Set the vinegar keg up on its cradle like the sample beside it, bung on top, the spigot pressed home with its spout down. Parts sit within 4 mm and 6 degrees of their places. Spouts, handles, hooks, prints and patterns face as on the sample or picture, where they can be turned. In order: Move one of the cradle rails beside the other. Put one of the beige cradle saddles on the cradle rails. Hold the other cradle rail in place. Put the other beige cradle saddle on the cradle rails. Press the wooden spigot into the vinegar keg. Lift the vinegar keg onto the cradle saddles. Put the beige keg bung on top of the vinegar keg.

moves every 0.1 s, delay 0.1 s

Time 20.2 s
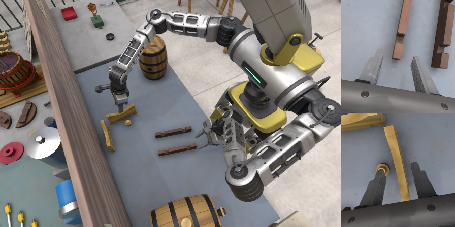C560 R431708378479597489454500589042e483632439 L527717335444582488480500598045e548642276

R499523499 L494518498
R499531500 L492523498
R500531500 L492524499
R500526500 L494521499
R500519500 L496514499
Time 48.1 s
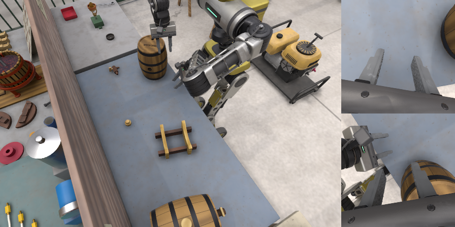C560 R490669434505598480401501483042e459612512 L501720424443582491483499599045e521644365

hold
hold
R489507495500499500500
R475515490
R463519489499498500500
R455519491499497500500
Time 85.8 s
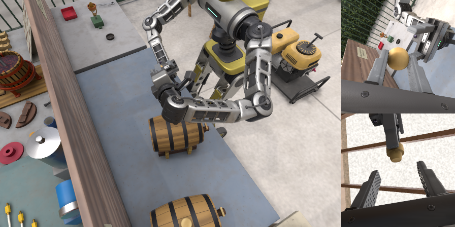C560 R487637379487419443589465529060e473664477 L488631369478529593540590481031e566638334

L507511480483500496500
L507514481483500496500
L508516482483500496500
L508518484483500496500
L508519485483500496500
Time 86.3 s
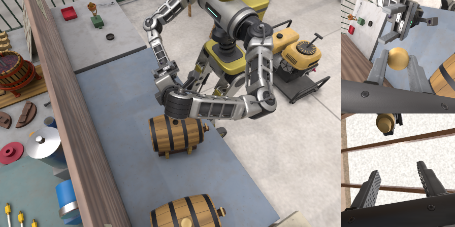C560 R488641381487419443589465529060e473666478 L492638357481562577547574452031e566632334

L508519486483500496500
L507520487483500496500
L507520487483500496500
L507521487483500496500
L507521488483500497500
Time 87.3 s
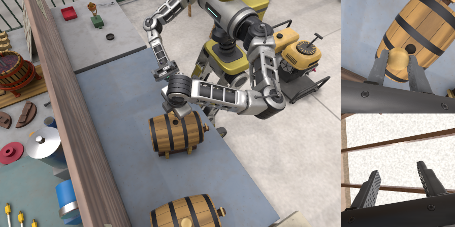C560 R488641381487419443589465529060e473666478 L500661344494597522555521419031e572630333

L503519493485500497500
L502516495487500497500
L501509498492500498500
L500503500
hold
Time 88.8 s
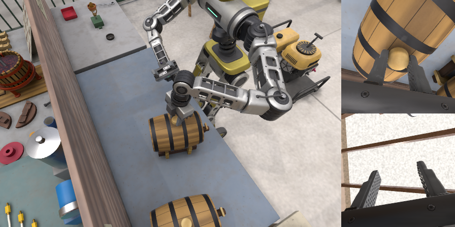C560 R488640381487419443589466530060e473666478 L501675341488599492556500417031e577632332

L501522499500500497500
L501526499501500496500
L501525499
L501525499
L501522499
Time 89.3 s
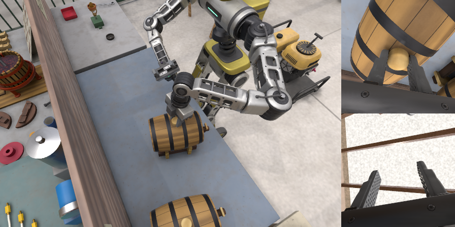C560 R489640382487419443589466530060e473666478 L501677341489599491556499417032e577633332

L501515499
L501508499501500498500
L500507500
L500507500
hold
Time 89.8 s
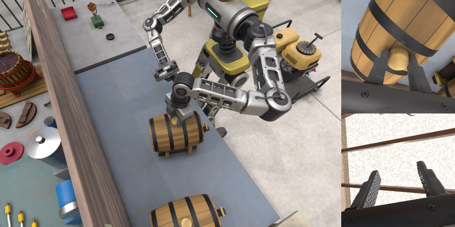C560 R488641381487419443589466530060e473666478 L501677341489599491556499417032e577633332

hold
L502511500
L503516501501501498500
L504522501502501496500
L505527501
L505528501
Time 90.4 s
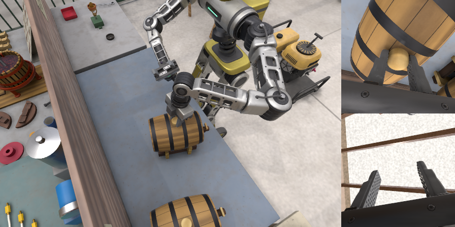C560 R488640382487419443589466530060e473666478 L501677341489599491556499417031e577633332

L505526501
L503517501502501496500
L502509500501500498500
L501507500
hold
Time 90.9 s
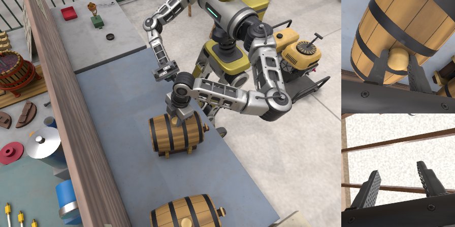C560 R488641381487419443589465530060e473666478 L501677341488599491556499417032e578633332

hold
hold
L501507500501500499511
hold
hold
hold
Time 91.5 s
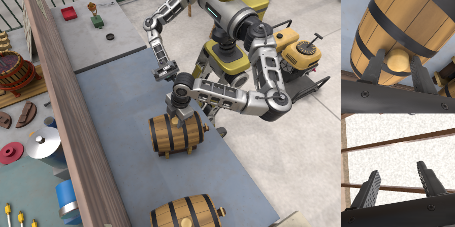C560 R488641381487419443589465530060e473666478 L501678341489599491556499417042e578633332

L501504500501500499500
L500498500503501496500
L500491499505501494500
L499485499506500494500
L499485500505500494500
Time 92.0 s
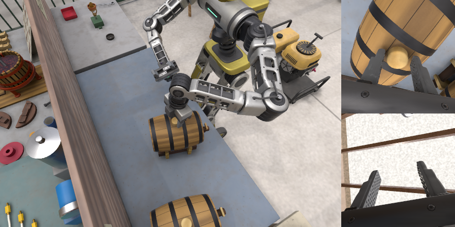C560 R488641381487419443589465529060e473666478 L501675341495600497555500417043e575633332

L499491500503500496500
hold
hold
L500500500500500501460
L500500500500500500460
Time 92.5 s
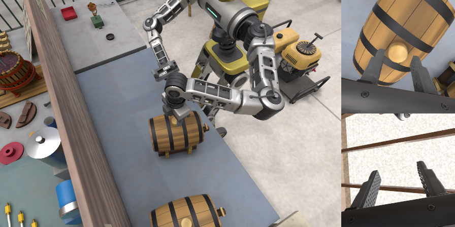C560 R488641381487419443589465529060e473666478 L501672341500600501555501417043e572631333

L500501500500500500460
hold
hold
L500502500
L501506500
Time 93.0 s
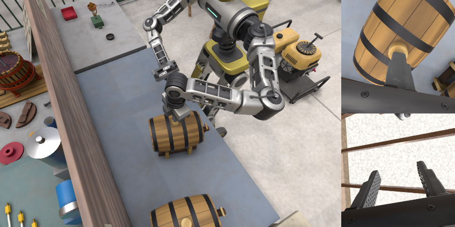C560 R488641381487419443589465529060e473666478 L501672341499600501555501417000e572632333

L502511501500500499500
L504515502501500498500
L505518502501500497500
L507522503501501496500
L507523503
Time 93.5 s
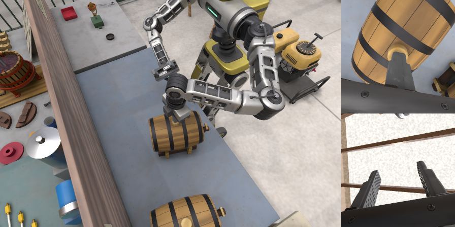C560 R488640381487419443589466530060e473666478 L501674341499600500555500417000e572632333

L506521503
L503514502502500497500
L501507501502500499500
L501505500501500499500
hold
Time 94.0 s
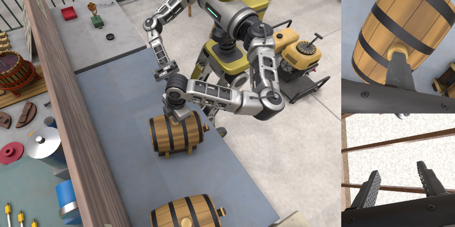C560 R488641381487419443589465530060e473666478 L501674341499600500555501417000e572632333

hold
hold
L501505501501500499540
L501505501501500499540
L502505500500500499540
L502505497500500499521
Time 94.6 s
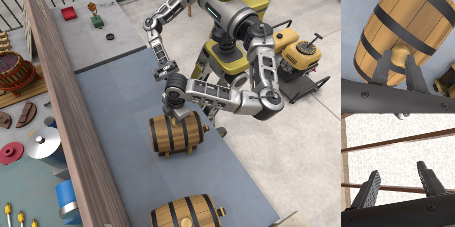C560 R488641381487419443589465529060e473666478 L501674342500600501555501416039e572632333

L501502499501500500500
hold
L500498501
L500488500
L499476500
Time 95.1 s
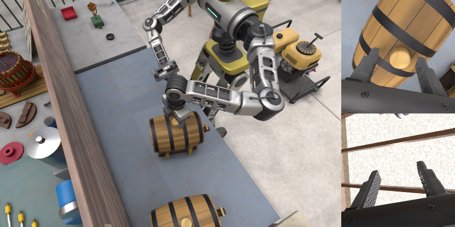C560 R488641381487419443589465529060e473666478 L502675341500600501555501417060e572633333

Re500500500 L499465500e495485501
L500459500e495482501
L500463500e494479502
L500471500e496479502
L500484499
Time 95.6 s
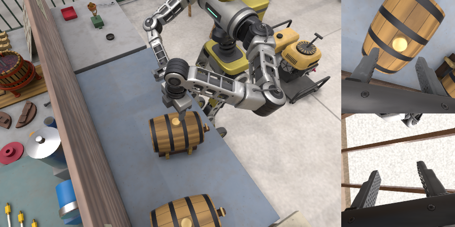C560 R488641381487419443589465530060e473666478 L502657341500600501555501417060e570624333

L500496500
L500501500
hold
hold
hold
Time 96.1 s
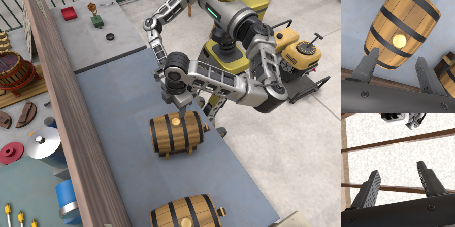C560 R488641381487419443589465529060e473666478 L502652341500600501555501417060e569621333

hold
hold
hold
hold
hold
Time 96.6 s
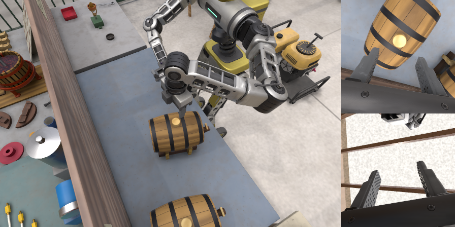C560 R488641381487419443589465529060e473666478 L502652341500600501555501417060e569621333

done
